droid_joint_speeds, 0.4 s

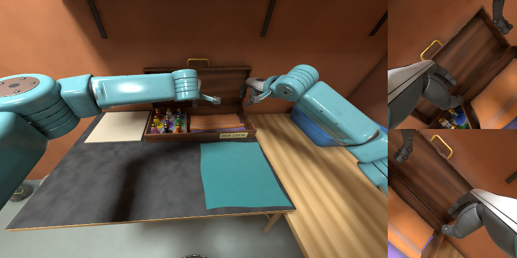R joints 72 46 -46 103 40 -66 36, 661 -244 143, 37 5 -93, 92 14 37, 30, tips 15 24 124, 21 69 125, 4 69 125. L joints 108 10 -95 85 39 -69 81, 660 -36 144, 38 -5 -93, -92 12 -38, 30, tips 15 -25 124, 21 -69 126, 4 -70 125. Torso joints 227. Base. Head -3 43. Camera 185 -4 426, 73 -4 -68, -5 -100 0

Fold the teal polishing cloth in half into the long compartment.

[0.00, 0.02, 0.01, 0.03, 0.00, -0.01, 0.01, 0.69, 0.000, 0.000, 0.000, 0.000, 0.000, 0.000, 0.000, 0.000, 0.000, 0.01, 0.01, 0.00, 0.04, -0.01, -0.02, 0.02, 0.69, 0.000, 0.000, 0.000, 0.000, 0.000, 0.000, 0.000, 0.000, 0.000, 0.000, -0.020, 0.000, 0.000, 0.00, 0.00]
